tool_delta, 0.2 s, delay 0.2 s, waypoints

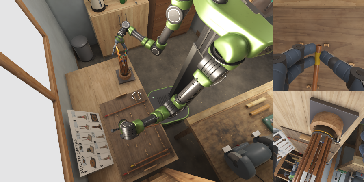R -153 975 871, 1 73 -68, 82 39 43, 126, tips 0 -75 146, 12 74 147, -12 74 147. L -101 992 164, -16 97 -19, -33 13 94, 4, tips 0 10 145, 12 -11 146, -12 -11 146. Base. Camera 1911, 0 90 45, 100 0 0

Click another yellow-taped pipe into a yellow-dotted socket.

R500500500500500499500t500501500i500500500m500500500 L493583414499520504496t500488495i500511496m500511496 B500500500
